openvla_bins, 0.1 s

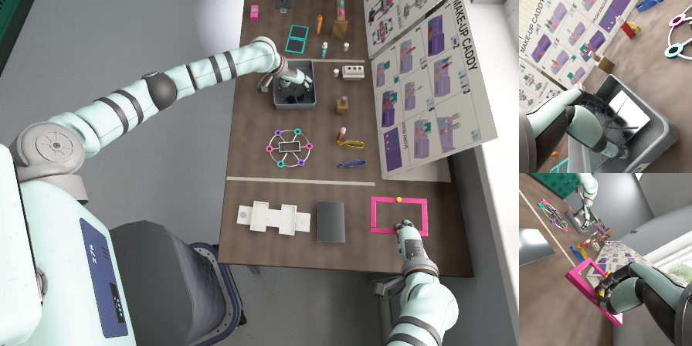R 333 143 737, 23 1 97, 0 -100 1, 1, tips 13 33 103, 22 49 107, 5 43 104. L 109 -264 996, 5 24 97, -100 3 4, 70, tips 12 3 104, 18 -80 105, 4 -80 105. Base. Camera 850, -4 -37 -93

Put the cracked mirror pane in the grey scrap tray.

128 128 128 128 128 128 0 128 128 128 128 128 128 128 128 128 128 128 128 128 128 128 236 128 129 128 128 127 128 128 127 128 128 128 128
